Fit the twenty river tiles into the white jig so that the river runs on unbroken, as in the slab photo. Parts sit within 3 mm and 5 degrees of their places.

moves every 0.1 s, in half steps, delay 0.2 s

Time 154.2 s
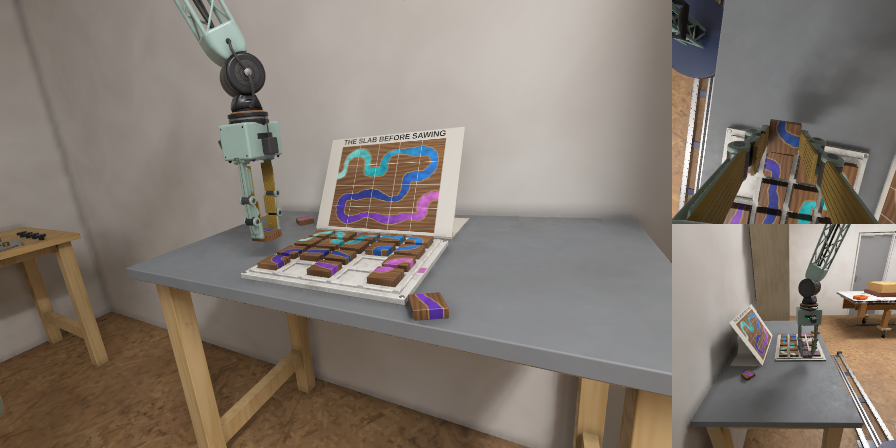C515 R455551449498600501547500588050e404364420

R590502447
R592502447498502496500
R592500447498502496500
R590500447
R590500447498502496500
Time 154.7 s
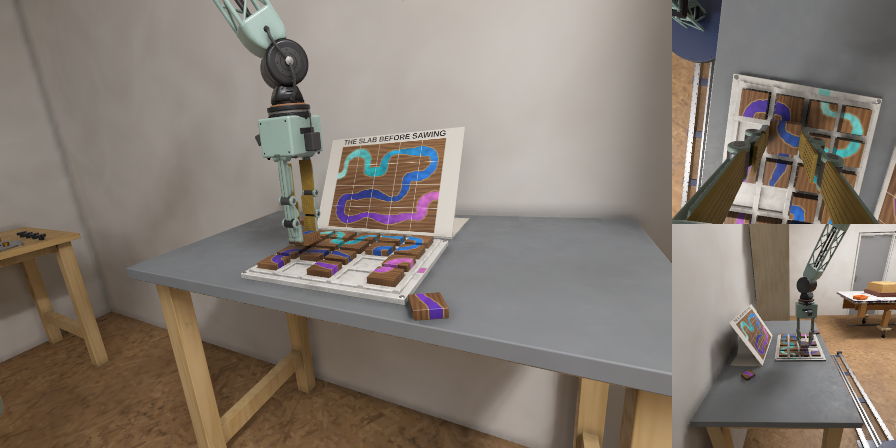C515 R480551434498600501548500587050e416371409

R588502449498502496500
R582506452498502496500
R571508457498502496500
R557516468498502496500
R542520477
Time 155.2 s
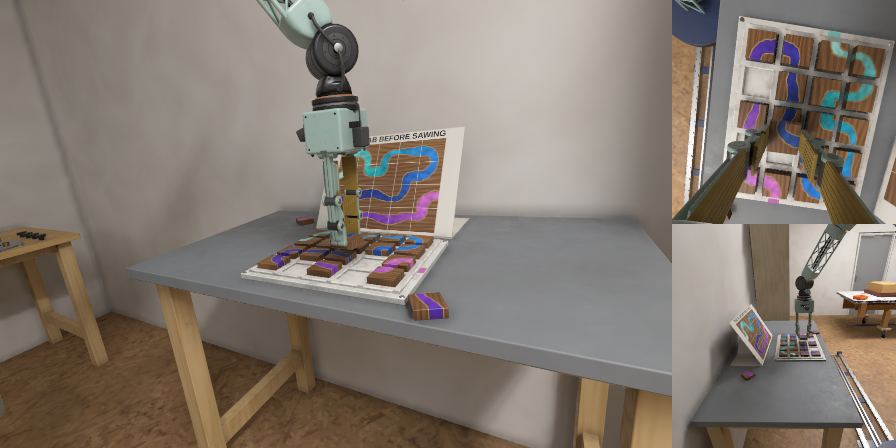C515 R502551421498600501550500587050e427380400

R525520488
R510516495
R504508498
hold
hold
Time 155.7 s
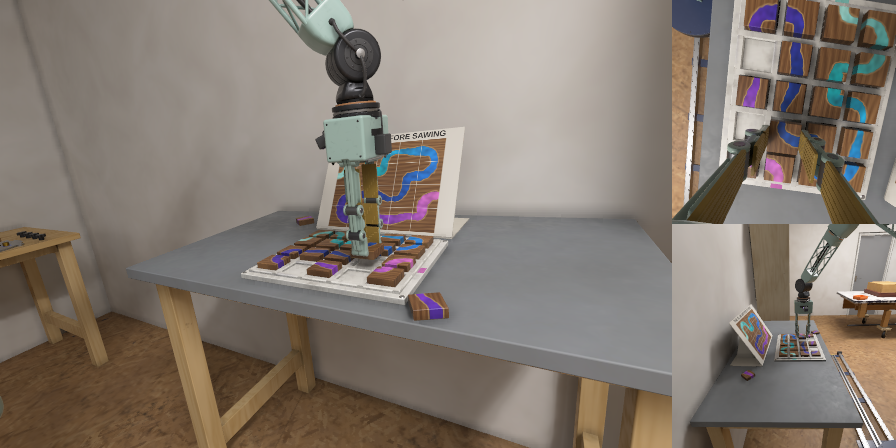C515 R509556417500600500550500586050e431385398

hold
R498512502
R498522502
R498524500
R500518500
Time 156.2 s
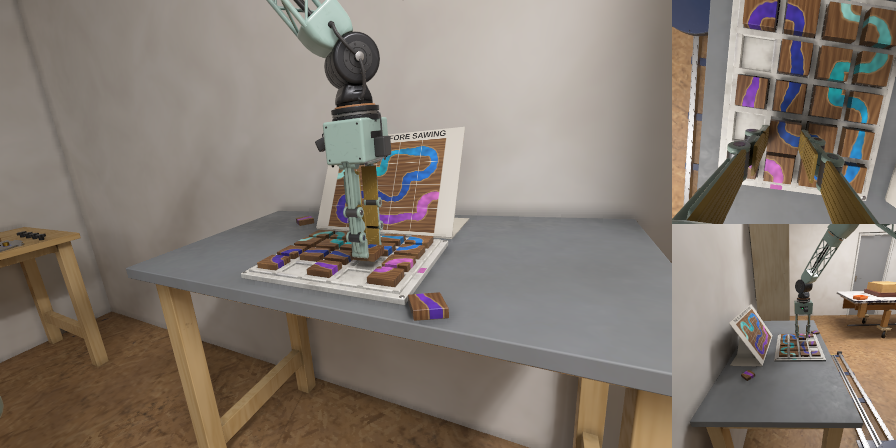C515 R509558418500600500550500586050e432386399

R500510500
R500508500500500500510
R500502500500500500504
hold
hold
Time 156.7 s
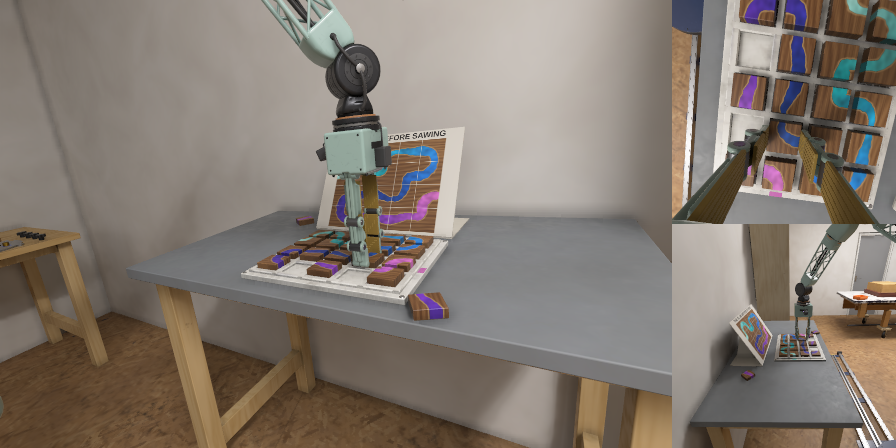C515 R509561418500600500550500586055e433388399

hold
hold
R498486500
R500472498500502500500
R505462486500512500500
R512464469500524500511
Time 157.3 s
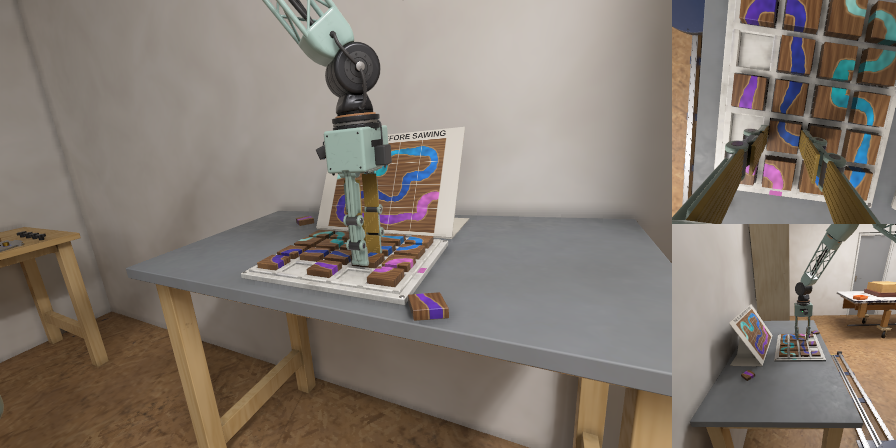C515 R508558417500600500551500586055e432386399

R520470449500538500500
R525478436500546500500
R530488424500550500500
R532496416500550500500
R533500414500550500500
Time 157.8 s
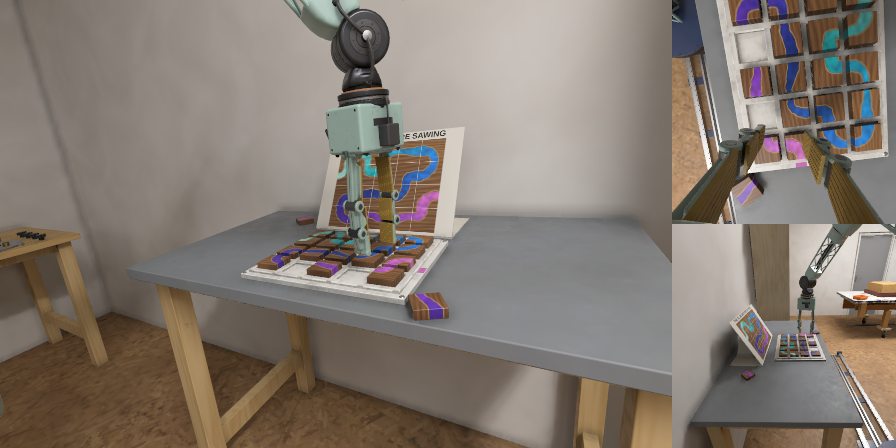C515 R514551403500600500578500562066e432383389

R535502414498550500500
R533508414498550500500
R532516416498548500500
R528520428498548500500
R522518446498544498500
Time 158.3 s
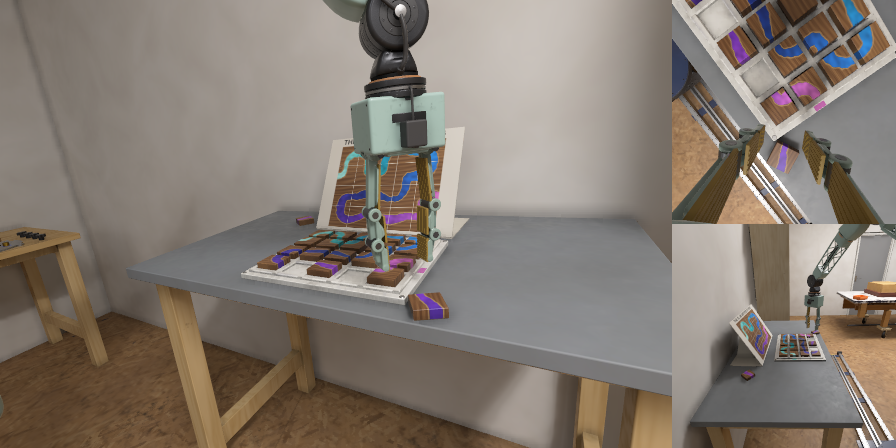C515 R523552380499600501598501519066e437388374

R513518463496528498500
R508514479496514498500
R505508490498506498500
hold
hold
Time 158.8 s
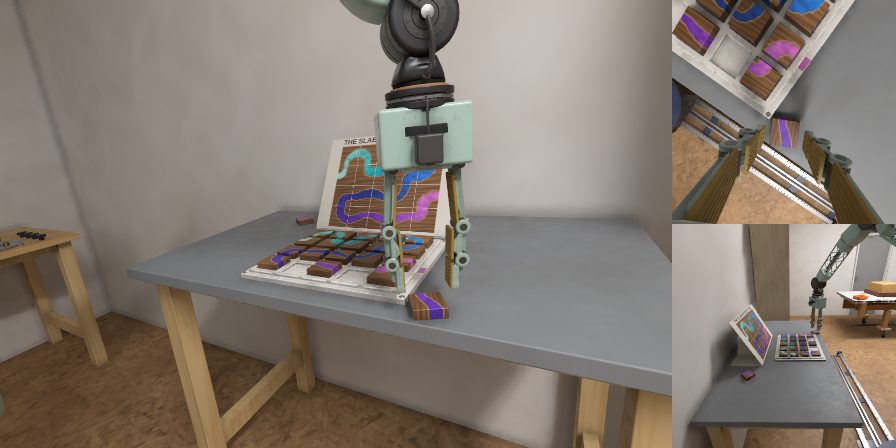C515 R527557370500600500600500495066e440392369

hold
R500522502
R500540502
R500540502
R498520500500500500479
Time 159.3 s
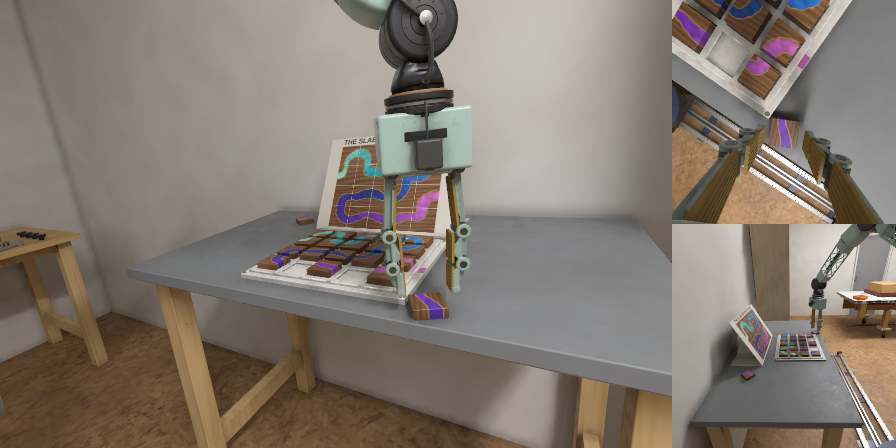C515 R527561371500600500600500495066e442395369

R500506500
R500506500
hold
hold
hold
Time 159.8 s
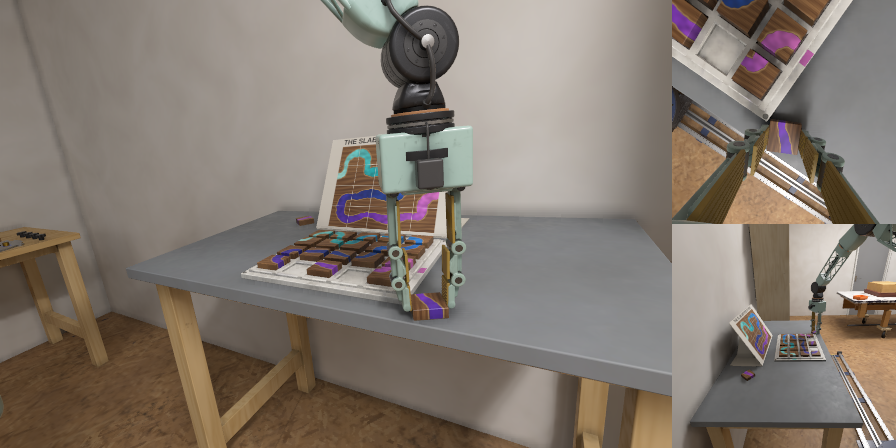C515 R527564371500600500600500495051e443397369

hold
R500502500500500500490
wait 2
R500482502
R496462504500504500500
R485448513500518500500
R472452524500536500500
